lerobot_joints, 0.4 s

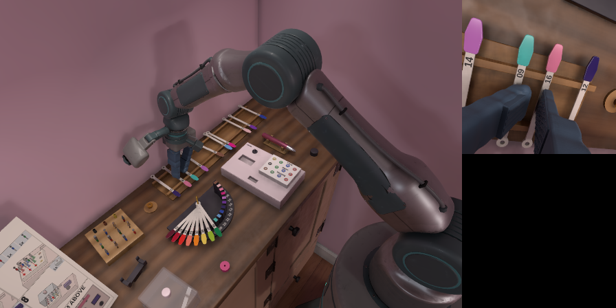R joints -3 50 79 17 51 -9, 686 93 32, 0 22 -97, -3 97 22, 11. Torso joints 217. Camera 112 413 768, 49 -48 -73, -74 -67 -6
{"j1.pos": -3.3, "j2.pos": 50.4, "j3.pos": 78.5, "j4.pos": 16.5, "j5.pos": 51.4, "j6.pos": -9.1, "grip.pos": 12, "t1.pos": 216.8}

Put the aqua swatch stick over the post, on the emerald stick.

{"j1.pos": -2.3, "j2.pos": 50.2, "j3.pos": 77.2, "j4.pos": 16.3, "j5.pos": 53.1, "j6.pos": -9.6, "grip.pos": 12, "t1.pos": 216.8}
